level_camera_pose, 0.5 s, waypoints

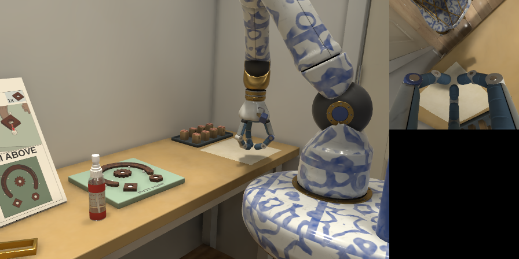R 182 339 1060, 1 100 0, -92 1 39, 14, tips 0 -15 133, 13 8 133, -13 7 133. Base. Camera 383, 1 26 97, 100 -3 0
R546585515501600500408501539014t500500500i500500500m500500500 B500500500

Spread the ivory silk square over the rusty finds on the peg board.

R544596514501600500409501540014
